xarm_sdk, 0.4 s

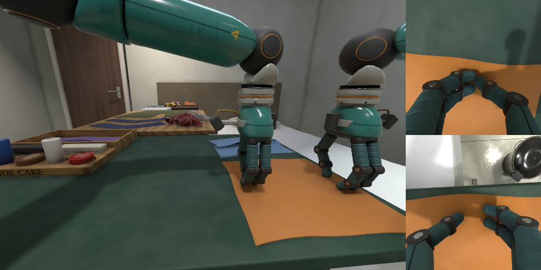R 479 -281 817, -1 0 -100, -100 -8 1, 28, tips 0 -23 145, 12 22 146, -12 22 146. L 473 -94 818, -1 0 -100, 100 9 -1, 0, tips 0 10 145, 12 -4 144, -12 -4 144. Base. Head 0 15. Camera 192 0 984, 97 0 -26, 0 -100 0
right.set_servo_cartesian([479.3, -281.1, 817.0, 179.4, -0.2, -85.4])
right.set_gripper_position(190)
right.move_thumb(0.0, -23.1, 145.0)
right.move_index(11.5, 22.2, 146.4)
right.move_middle(-11.5, 22.1, 146.5)
left.set_servo_cartesian([473.3, -93.8, 817.5, -179.2, -0.3, 95.1])
left.set_gripper_position(0)
left.move_thumb(0.0, 10.0, 145.5)
left.move_index(11.5, -4.4, 144.5)
left.move_middle(-11.5, -4.0, 144.1)
base.move(0.0, 0.0, 0.0)
head.move(0.0, 15.0)

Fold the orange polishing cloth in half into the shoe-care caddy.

right.set_servo_cartesian([479.4, -281.1, 815.1, 179.5, -0.1, -85.3])
right.set_gripper_position(0)
right.move_thumb(0.0, -7.1, 145.2)
right.move_index(11.5, 5.4, 144.9)
right.move_middle(-11.5, 5.8, 145.0)
left.set_servo_cartesian([471.4, -93.8, 815.2, -178.8, -0.4, 95.0])
left.move_thumb(0.0, 7.5, 144.6)
left.move_index(11.5, -4.7, 144.3)
left.move_middle(-11.5, -3.8, 144.5)
